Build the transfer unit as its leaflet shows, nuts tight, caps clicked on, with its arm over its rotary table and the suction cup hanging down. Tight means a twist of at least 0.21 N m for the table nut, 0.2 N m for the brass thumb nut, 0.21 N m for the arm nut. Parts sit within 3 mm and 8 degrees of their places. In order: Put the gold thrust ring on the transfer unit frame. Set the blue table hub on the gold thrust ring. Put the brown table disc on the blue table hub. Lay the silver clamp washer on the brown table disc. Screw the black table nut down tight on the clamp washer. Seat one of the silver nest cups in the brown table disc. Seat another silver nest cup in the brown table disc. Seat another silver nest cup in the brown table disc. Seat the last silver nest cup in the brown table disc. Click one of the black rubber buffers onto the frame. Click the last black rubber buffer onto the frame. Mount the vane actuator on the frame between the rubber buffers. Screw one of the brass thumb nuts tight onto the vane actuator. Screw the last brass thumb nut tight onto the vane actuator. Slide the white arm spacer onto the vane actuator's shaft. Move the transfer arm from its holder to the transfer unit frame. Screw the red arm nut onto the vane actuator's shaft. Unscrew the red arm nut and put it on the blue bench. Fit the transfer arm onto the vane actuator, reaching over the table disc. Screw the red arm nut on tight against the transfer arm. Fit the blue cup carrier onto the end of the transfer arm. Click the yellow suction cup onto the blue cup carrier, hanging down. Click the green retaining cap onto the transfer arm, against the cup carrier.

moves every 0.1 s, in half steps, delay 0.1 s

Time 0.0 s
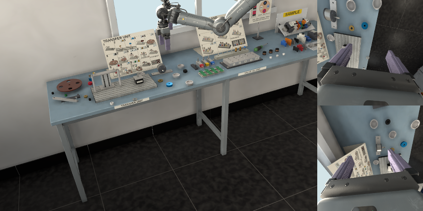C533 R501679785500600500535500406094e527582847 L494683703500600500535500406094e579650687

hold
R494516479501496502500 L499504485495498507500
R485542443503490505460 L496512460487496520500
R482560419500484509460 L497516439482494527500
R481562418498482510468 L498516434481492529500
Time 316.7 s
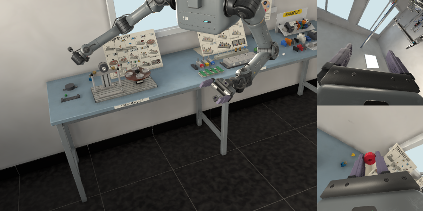C533 R355704738494533594552421531031e438646704 L544664518435472430559540430094e638671624

B532555500
B530552500
B527547500
B524541500
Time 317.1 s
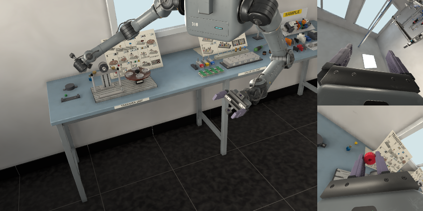C533 R365704712494533594552421531031e448646679 L554664492435472430559540430094e647671599

B520533500
B515525500
B510517500
hold
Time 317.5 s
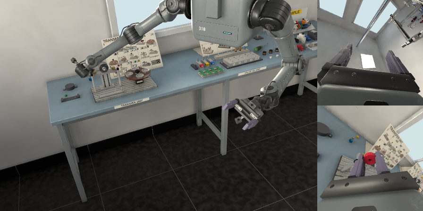C533 R371704697494533594552421531031e452646666 L560664477435472430559540430094e652671586

hold
hold
hold
hold
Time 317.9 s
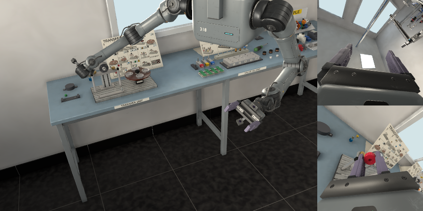C533 R371704697494533594552421531031e452646666 L560665477435472430559540430094e652671586

hold
hold
R521518498512490501500
R544536498523482502500
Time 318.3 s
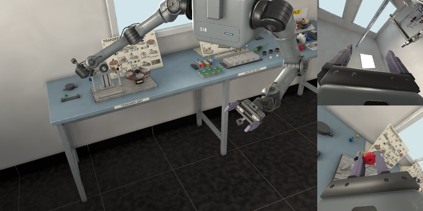C533 R371704696493532595552421531031e454647668 L560664476435472430559540430094e652671586

R556542501525478501500
R550534502522480500500
R550528506521480501500
R555526511521480503500
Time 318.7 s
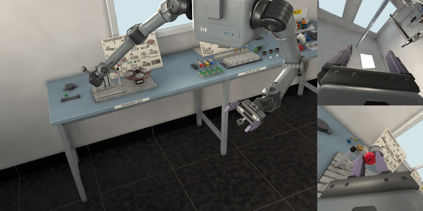C533 R383712696477514596549416524031e459648676 L560664476435472430559540430094e652671586

R552520523521482501500
R538512530518486500500
R518504527510492502500
R504500516503498501500
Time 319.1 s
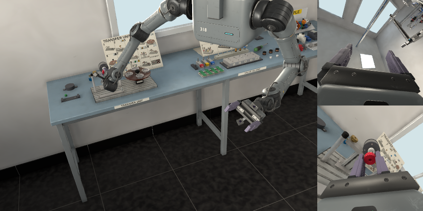C533 R392716701465500594547413518031e461646681 L560664476435472430559540430094e652671586

hold
R496500502
hold
R500500500
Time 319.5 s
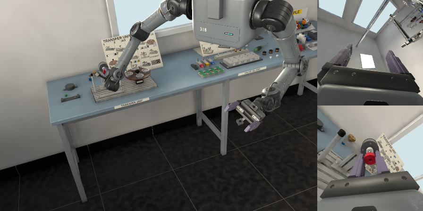C533 R392716703465500594547413518031e461646681 L560664476435472430559540430094e652671586

hold
R498500505
R496500509
R495500512
R496500511
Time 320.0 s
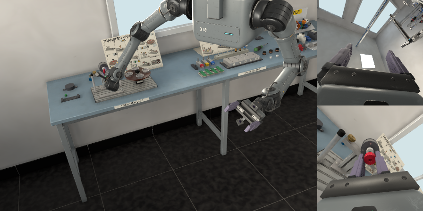C533 R392716704465500594547413518031e461646681 L560664476435472430559540430094e652671586

R496500511
R496500511
R496498509
hold
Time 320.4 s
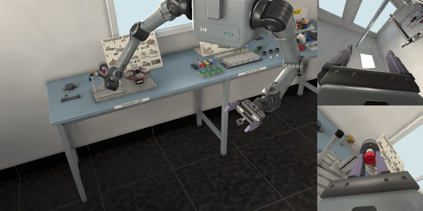C533 R391716706465500594547413518031e461646681 L560664476435472430559540430094e652671586

hold
hold
R498500505485500541500
R498500505469500582500
